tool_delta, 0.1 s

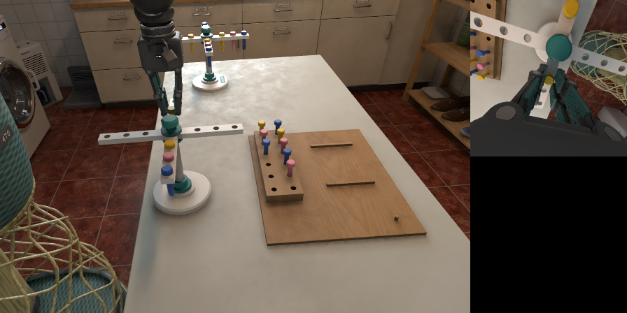R -150 352 642, 1 100 0, -100 1 -10, 17. Base. Camera 573, -2 62 79, 100 2 0

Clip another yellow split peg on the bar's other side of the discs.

R500501516500500500483 B500500500
